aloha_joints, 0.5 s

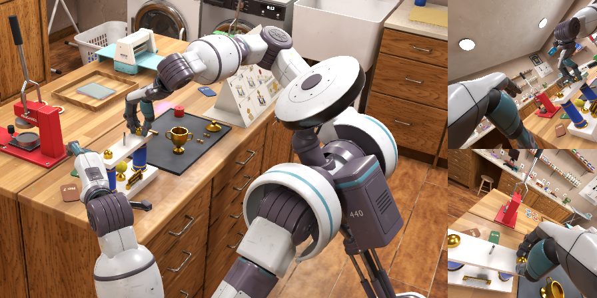R joints 146 24 -88 111 74 -93 91, 691 79 176, -1 2 -100, 100 -8 -1, 13, tips 22 41 153, 34 75 154, 8 75 154. L joints 39 46 47 134 85 -67 -5, 565 430 222, 69 -31 -66, -60 28 -75, 119, tips 21 14 152, 30 -130 154, 6 -130 154. Torso joints 283. Base. Camera -403 1302 1081, 47 -73 -51, -81 -58 8
[0.675, 0.794, 0.827, 2.333, 1.485, -1.167, -0.089, 1.00, 0.021, 0.014, 0.152, 0.030, -0.130, 0.154, 0.006, -0.130, 0.154, 2.552, 0.422, -1.543, 1.935, 1.295, -1.615, 1.587, 0.11, 0.022, 0.041, 0.153, 0.034, 0.075, 0.154, 0.008, 0.075, 0.154, 0.283, 0.000, 0.000, 0.000]

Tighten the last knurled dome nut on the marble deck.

[0.676, 0.794, 0.826, 2.335, 1.484, -1.166, -0.087, 1.00, 0.021, 0.013, 0.152, 0.030, -0.130, 0.154, 0.006, -0.130, 0.154, 2.708, 0.173, -1.753, 1.663, 1.667, -1.962, 2.458, 0.00, 0.025, 0.068, 0.143, 0.031, 0.062, 0.150, 0.008, 0.061, 0.148, 0.283, 0.000, 0.000, 0.000]
